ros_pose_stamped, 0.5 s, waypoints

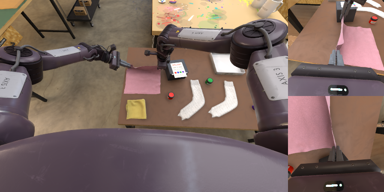R 639 -74 61, 28 1 -96, 96 0 28, 2. L 642 134 56, 14 -78 -61, -99 -11 -9, 2. Base. Camera 120 4 658, 45 2 -89, 5 -100 0
right_pose: {position: {x: 0.6392, y: -0.0742, z: 0.0613}, orientation: {x: 0.701, y: 0.699, z: 0.103, w: 0.097}}
right_gripper: {position: 0.0018}
left_pose: {position: {x: 0.6417, y: 0.1335, z: 0.0562}, orientation: {x: 0.654, y: -0.614, z: 0.355, w: 0.263}}
left_gripper: {position: 0.0021}
base: {forward: 0.0000, left: 0.0000, turn_left: 0.000}

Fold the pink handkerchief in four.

right_pose: {position: {x: 0.6406, y: -0.0744, z: 0.0601}, orientation: {x: 0.700, y: 0.700, z: 0.099, w: 0.100}}
right_gripper: {position: 0.0002}
left_pose: {position: {x: 0.6420, y: 0.1334, z: 0.0557}, orientation: {x: 0.654, y: -0.614, z: 0.354, w: 0.264}}
left_gripper: {position: 0.0000}
